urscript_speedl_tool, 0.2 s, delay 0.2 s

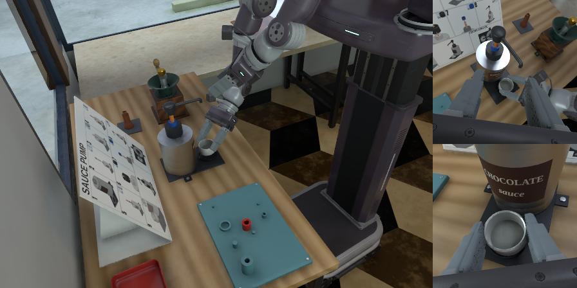R -87 702 819, -54 59 -60, -74 0 67, 54. L -27 431 736, -67 67 31, 37 -6 93, 54. Base. Camera 743, -5 65 76, 100 8 0

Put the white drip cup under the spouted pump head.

speedl(in_tool([-0.003, 0.000, -0.001, 0.00, 0.00, 0.00]), a=5) # right
rq_move(123) # right
speedl(in_tool([0.001, 0.001, 0.001, 0.00, 0.00, 0.00]), a=5) # left
rq_move(108) # left
set_base([0.000, 0.000, 0.00])
